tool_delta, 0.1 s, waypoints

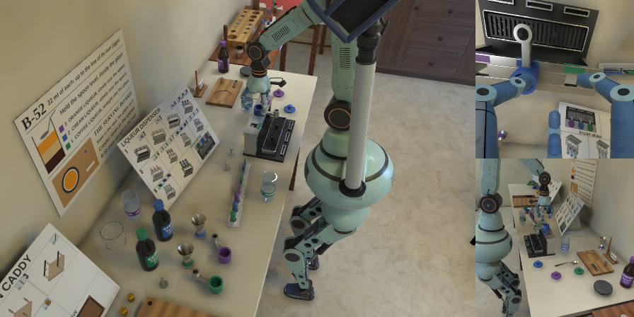R 82 908 1273, 1 100 -1, -62 0 -79, 65, tips 0 -40 146, 35 21 147, -35 20 146. Base. Camera 1094, 0 68 73, 100 0 0

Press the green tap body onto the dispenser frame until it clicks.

R543585503500500456501t500500500i500500500m499500500 B500500500
